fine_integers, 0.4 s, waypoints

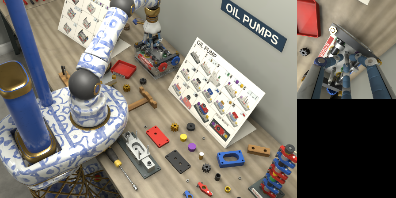R 563 328 106, 0 0 -100, 99 13 0, 18, tips 0 -17 147, 14 8 147, -15 9 147. Base. Camera -211 -837 1236, 36 56 -74, 84 -54 1
56322,32752,10642,-20692,-23632,74,1810,0,-1741,14678,1450,828,14660,-1476,855,14670,0,0,0

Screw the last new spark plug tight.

56362,32769,10625,-8096,-30317,79,1787,0,-1670,14588,1402,811,14596,-1418,845,14586,21,21,1
